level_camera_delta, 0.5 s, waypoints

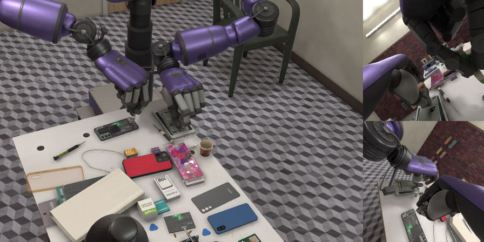R -100 1026 1302, 7 100 -7, 94 -9 -34, 0, tips 28 70 217, 42 92 220, 10 90 219, -18 75 98, -39 73 89. L 93 1066 1246, 25 78 -57, -31 62 72, 12, tips 29 -54 196, 30 -110 198, 11 -76 130, -17 -70 116, -37 -69 104. Camera 1126, 5 64 77, 100 -8 0

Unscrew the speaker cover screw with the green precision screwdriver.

R499503497501465498500t500509497i498494498m500496498r499500500l501500500 L500501500500500500499t500500500i500500500m500500500r500500500l500500499
